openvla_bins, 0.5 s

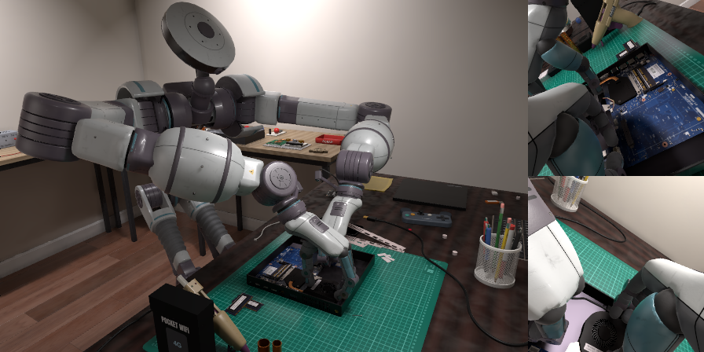R 140 237 826, 5 95 29, 83 12 -55, 51, tips 20 17 153, 30 86 155, 6 91 155. L 174 219 958, 6 93 35, 46 -34 82, 2, tips 24 -41 134, 27 -72 135, 9 -56 78. Base. Camera 1273, -3 -95 -31

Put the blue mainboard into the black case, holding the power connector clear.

128 128 128 128 128 128 79 128 128 128 128 128 128 128 128 128 128 106 122 110 127 139 1 128 127 128 128 127 128 128 129 138 128 128 128
